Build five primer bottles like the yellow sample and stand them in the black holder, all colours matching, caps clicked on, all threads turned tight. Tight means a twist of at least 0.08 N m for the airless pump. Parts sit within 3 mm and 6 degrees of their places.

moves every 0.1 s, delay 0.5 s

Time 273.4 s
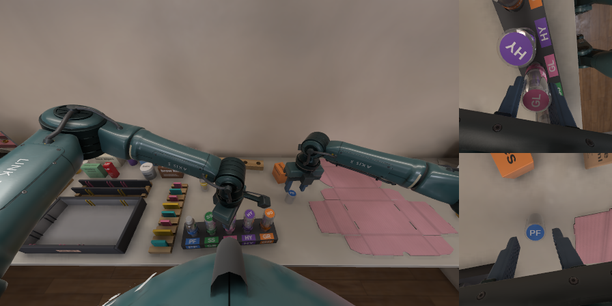C541 R560623337500600500600500504048e612557285 L499617305500600500454500411034e427539314 E500541

L498494501
L498491501
hold
hold
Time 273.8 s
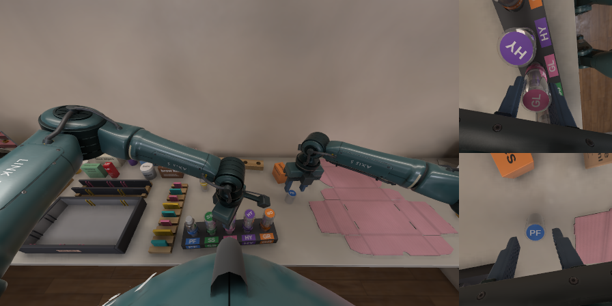C541 R560623337500600500600500504048e612557284 L499617305500600500454500411034e427539313 E500541

hold
R500518500 L498505501
R500535499 L498510501
R499537498 L498509501
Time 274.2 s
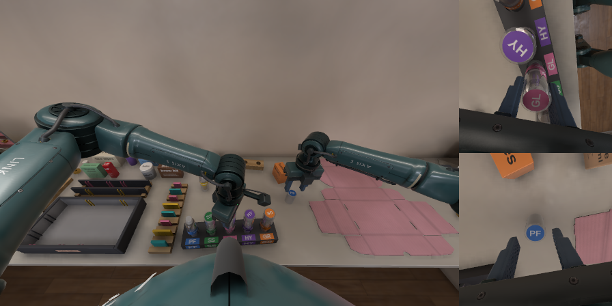C541 R560623337500600500600500504048e612557284 L499614305500600499455499411034e427538313 E500541

R499525499
R500513500
hold
hold
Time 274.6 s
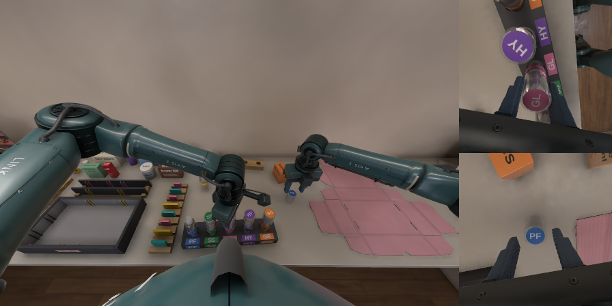C541 R560627337500600499600500504048e612558284 L499616305500600499455500411034e427538313 E500541

R500500500500500500482 L498502501501500502510
L498502501501500502508
hold
hold
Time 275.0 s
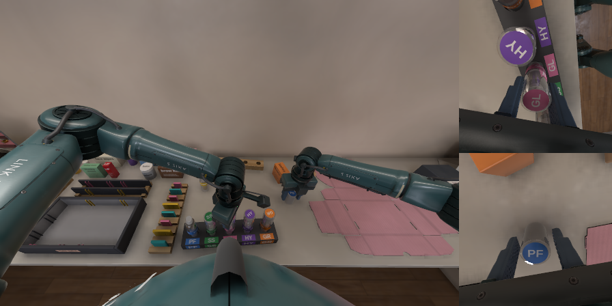C541 R560637337500600500600500505048e610563284 L499617305500600499455499411034e427539313 E500541

hold
hold
R500497500500500500497 L500497500
R500484500 L500484500
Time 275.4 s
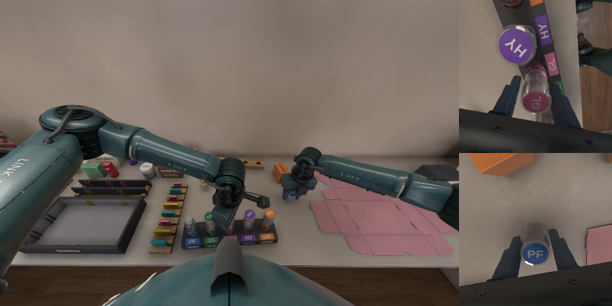C541 R560637337500600500600500505034e610563284 L498617305499600500455499411042e428539313 E500541

R500468500 L499471501
R500454500 L488467506500495499500
R500448499500499500500 L474470513500490499500e469479491
R498449499500494500500 L461480519499490500500
R496452499500489500500 L454490523499491500500
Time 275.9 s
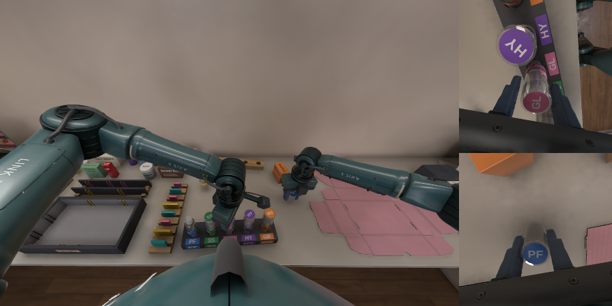C541 R560636336500600499600500505033e610562284 L498616305498600500455499411042e428538313 E500541

R489461496500485500500e498482507 L450497524500492500500
R480472492499483499500 L449499524500493500500
R468480488499481499500 L449500525500493500500
R459486485500481500500 L450501524500492500500
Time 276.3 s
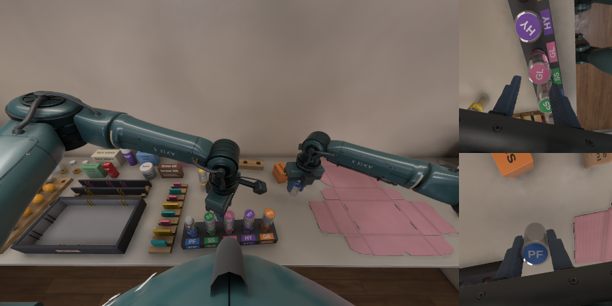C541 R560619337500600500600500505033e613556284 L493605308499600500461500408042e421532311 E500541

R451491482500482500500 L449501525500491500500
R448495481500483500500 L449500524500491500500
R447499481499483500500 L450500524500491500500e479499480
R447500481500482500500 L451500524500491501500
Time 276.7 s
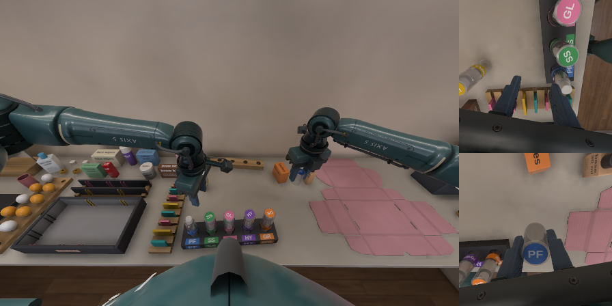C541 R554601335501600500596499528033e611549288 L471602320500600500473500404042e398530301 E500541

R447500481500481500500 L450500525500491500500
R447500480500481501500 L450501524500491500500
R447501480499482501500 L457500520500492500500
R447501481500482500500 L468500515500494501500
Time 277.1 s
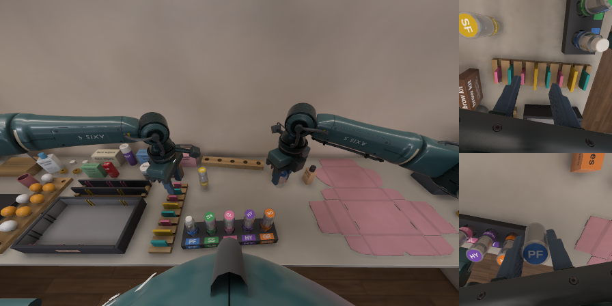C541 R534598327501600500585499552033e599549298 L450602330500600500486500401042e386531291 E500541

R447500481500483500500 L483500509
R446500481500484500500 L493500504501499500500
R448500481500485500500
R448501481500486501500
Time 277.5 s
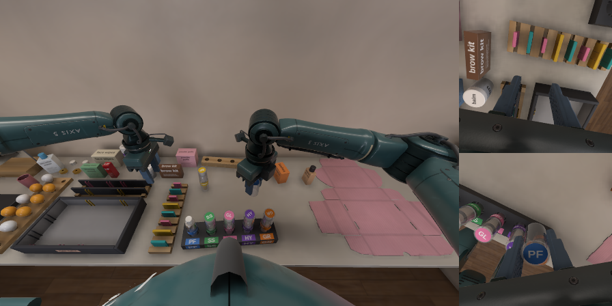C541 R511598319500600500568500573033e582551307 L429602341500600499499499400042e380533285 E500541

R452502482500485501500
R460504485500483501500
R475509491500486500500
R490513497500491500500
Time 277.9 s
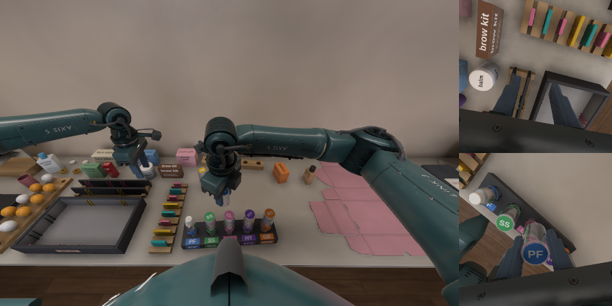C541 R488598312501600500548500587033e560550312 L423602344500600500503500400042e379533284 E500541

R498510499500495501500
R500504500
hold
hold
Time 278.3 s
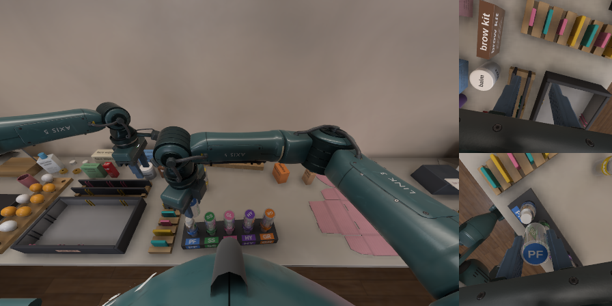C541 R470599305500600500527500596033e543550311 L423602344500600500503500400042e379533285 E500541

R499508500
R498516500
R499519500
R500518500
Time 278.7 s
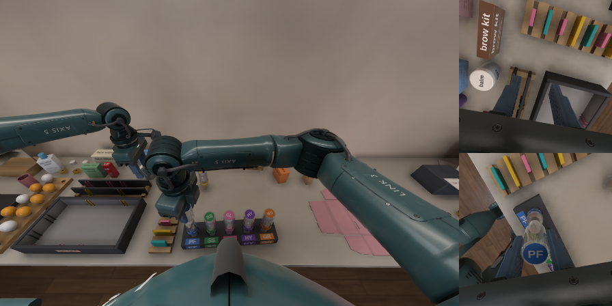C541 R468603304500600500521500598033e543552311 L423602344500600500503500400042e379533284 E500541

R500518500
R500518500
R500518500500500499500
R501520501500500499500
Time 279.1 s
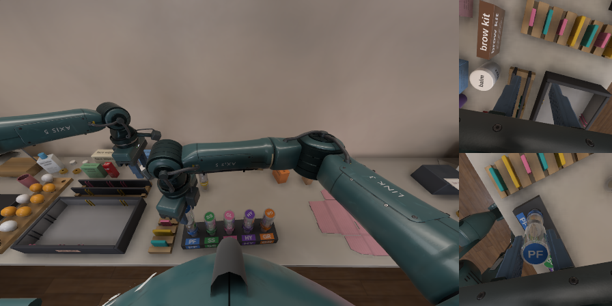C541 R468606305500600500521500598033e543553311 L423602344500600500503500400042e379533284 E500541

R500510500
hold
hold
hold
